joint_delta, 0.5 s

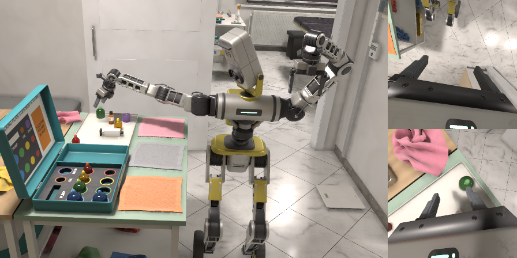R joints 103 144 -67 54 -127 78 16, -270 -781 115, -22 -46 -86, -92 40 2, 64. L joints -13 147 61 86 -30 115 -130, 287 184 441, 0 0 -100, 0 100 0, 110. Torso joints 328. Base. Camera 1758 -276 955, -90 1 -43, -1 100 5

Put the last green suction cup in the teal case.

R454439524297499421483500 B500500500
